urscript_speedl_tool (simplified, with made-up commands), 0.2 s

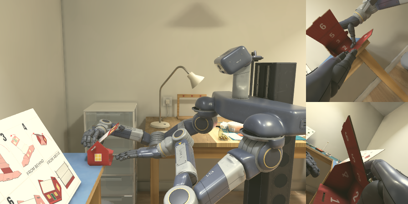R -246 365 995, 2 63 -78, -12 -77 -63, 75, tips 16 3 122, 21 94 125, 4 93 125, -12 94 122, -27 94 107. L -57 438 959, -37 93 5, 90 37 -24, 30, tips 56 -104 74, 27 -144 97, 4 -154 102, -17 -145 98, -40 -123 85. Base. Camera 1231, 0 15 99, 100 0 0

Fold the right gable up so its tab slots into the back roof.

right: speedl(in_tool([-0.001, -0.001, -0.001, 0.00, 0.00, 0.00]), a=5)
right: rq_move(18)
right: set_thumb([0.000, 0.000, 0.000])
right: set_index([0.000, 0.000, 0.000])
right: set_middle([0.000, 0.000, 0.000])
right: set_ring([0.000, 0.000, 0.000])
right: set_little([0.000, 0.000, 0.000])
left: speedl(in_tool([0.125, -0.088, 0.050, 0.01, -0.18, -0.64]), a=5)
left: rq_move(176)
left: set_thumb([0.000, 0.000, 0.000])
left: set_index([0.000, 0.000, 0.000])
left: set_middle([0.000, 0.000, 0.000])
left: set_ring([0.000, 0.000, 0.000])
left: set_little([0.000, 0.000, 0.000])
set_base([0.000, 0.000, 0.00])
